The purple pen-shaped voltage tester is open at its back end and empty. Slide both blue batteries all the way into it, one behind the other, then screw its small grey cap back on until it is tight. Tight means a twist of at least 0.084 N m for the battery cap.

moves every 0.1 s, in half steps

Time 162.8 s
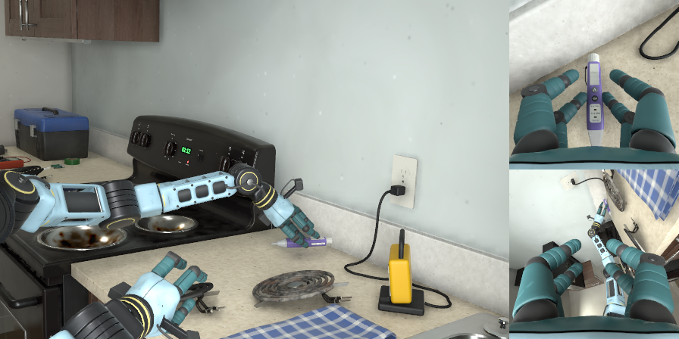C511 R476589479538504592465593511031t519476631i519523631m481524631r481476631e407602370 L537615635572566522514517403038t519527631i519473631m481483634r481518634e428588591

L504520509495504498500
L503518507495504498500
L502518504496504500500
L501514502
L499512498
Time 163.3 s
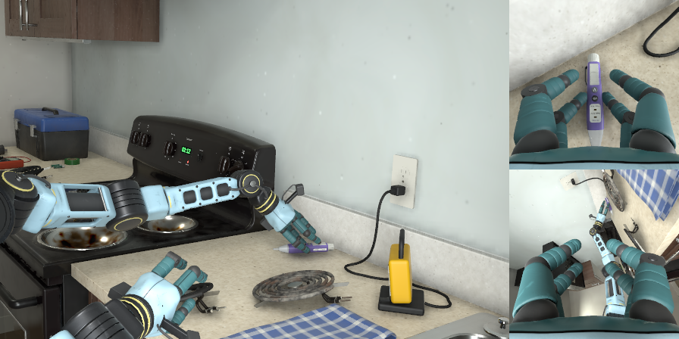C511 R476589479538504592465593511031t519476631i519523631m481524631r481476631e407602370 L538619636573566517512513402038t519527631i519473631m481483634r481518634e432588588

L497506499
hold
L496500497
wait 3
Lm500512496r500490497
Lm500504499r500497499
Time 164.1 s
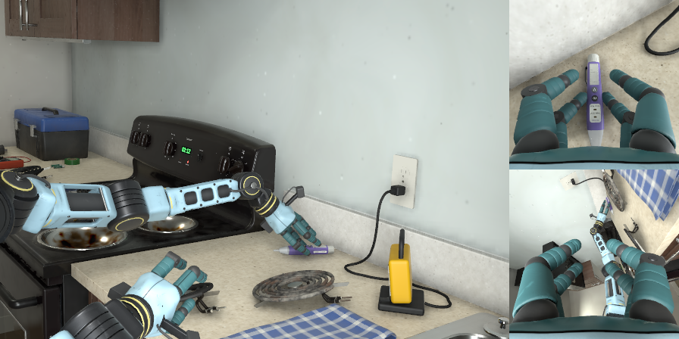C511 R476589479538504592465593511031t519476631i519523631m481524631r481476631e407602370 L538620637573566517511513402038t519527631i519473631m481483634r481518634e432588588

Lt500501500i500499500m500499500r500501500
Lt500504500i500496500m500497500r500503500
Lt500506500i500494500m500495499r500505499
Lm500484497r500516497
Lt500499500i500500499m500488498r500516496
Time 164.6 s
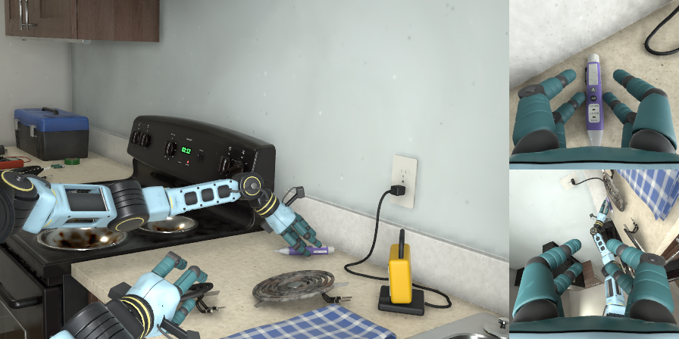C511 R476589479538504592465593511031t519476631i519523631m481524631r481476631e407602370 L538620637573566517511513402047t519532631i519469631m481477633r481524634e432588588

Li500502500m500493499r500513496
Lm500499499r500503498
Lm500501499r500497499
Lr500495501
Lm500501500r500495501
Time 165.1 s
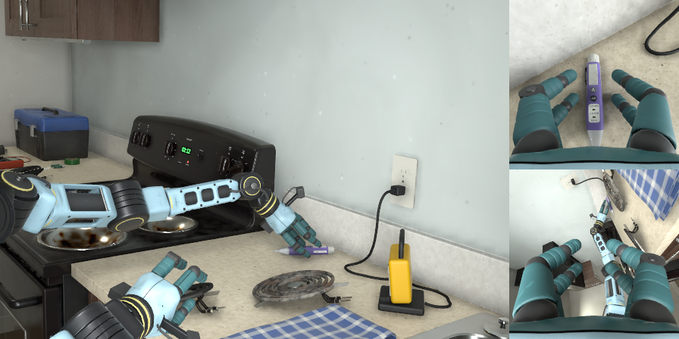C511 R476589479538504592465593511031t519476631i519523631m481524631r481476631e407602370 L538620637573566517511513402043t519530632i519470631m481470631r481532630e432588588

hold
hold
hold
L496490497
L496480497
L495466498
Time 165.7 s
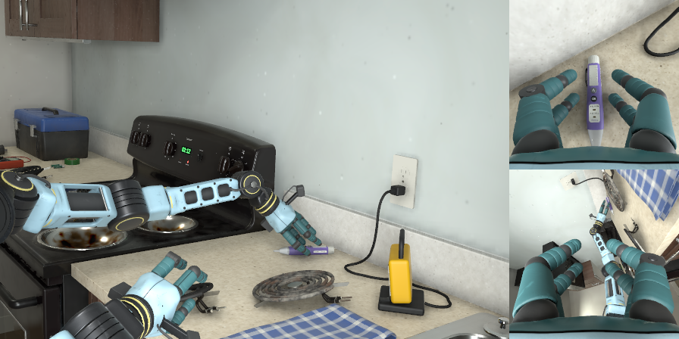C511 R476589479538504592465593511031t519476631i519523631m481524631r481476631e407602370 L538619637573566517511513402043t519530632i519471631m481471631r481529631e432588588

L493456495
L486446489
L475438481
L463430469
L452424461
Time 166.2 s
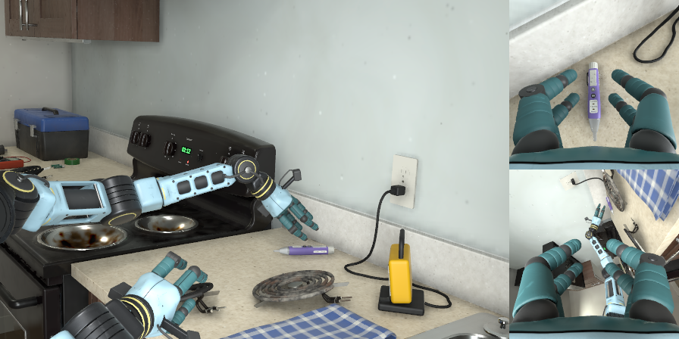C511 R476589479538504593465593511031t519476631i519523631m481524631r481476631e407602370 L535608634573566518512513402043t519530632i519471631m481471631r481529631e427586592

L444418454
L441418451
L446426453
L454438460
L469458473
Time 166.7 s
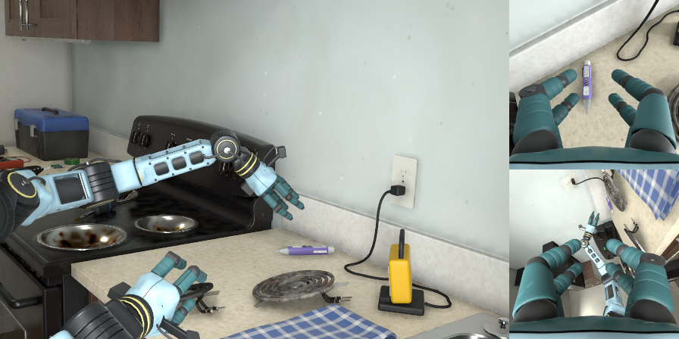C511 R476589479538504593465593511031t519476631i519523631m481524631r481476631e407602370 L525593626573566518512514402043t519530632i519471631m481471631r481529631e414580600

hold
hold
hold
L496498497
hold
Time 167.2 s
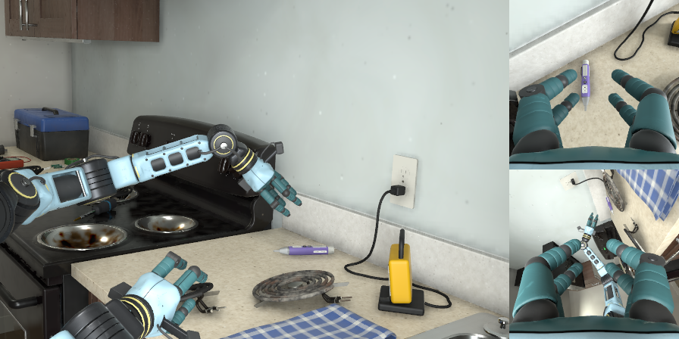C511 R476589479538504592465593511031t519476631i519523631m481524631r481476631e407602370 L524591625573566517512513402043t519530632i519471631m481471631r481529631e412578601

hold
hold
hold
hold
hold
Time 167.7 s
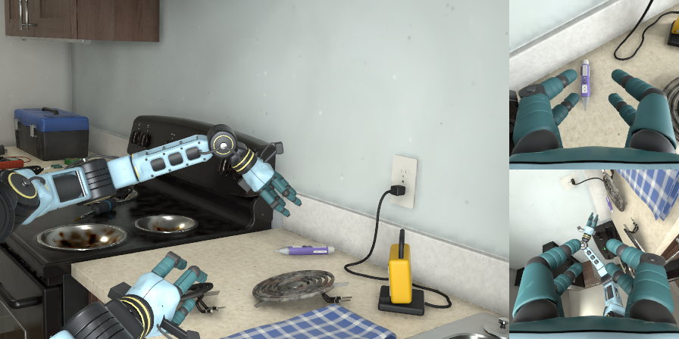C511 R476589479538504592465593511031t519476631i519523631m481524631r481476631e407602370 L524592625573566517511513402043t519530632i519471631m481471631r481529631e412578601

done
